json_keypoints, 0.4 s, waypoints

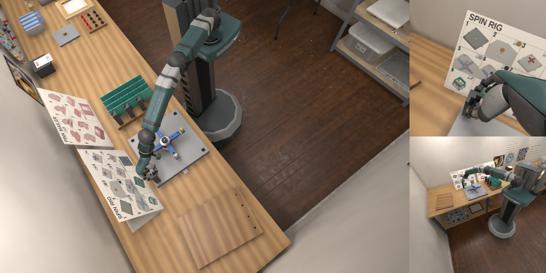R 291 -762 932, 39 3 -92, -29 -94 -16, 13, tips 17 26 124, 23 62 126, 7 45 63. Base. Camera 777 -798 2100, -32 28 -90, 77 63 -8
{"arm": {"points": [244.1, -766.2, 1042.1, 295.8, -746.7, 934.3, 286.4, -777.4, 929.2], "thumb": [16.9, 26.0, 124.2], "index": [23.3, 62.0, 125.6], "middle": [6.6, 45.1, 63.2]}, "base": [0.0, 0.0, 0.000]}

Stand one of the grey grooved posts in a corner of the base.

{"arm": {"points": [245.7, -765.5, 1023.9, 295.2, -751.4, 915.1, 289.5, -770.3, 911.9], "thumb": [16.7, 54.3, 114.3], "index": [19.9, 37.3, 114.6], "middle": [6.6, 45.3, 62.5]}}
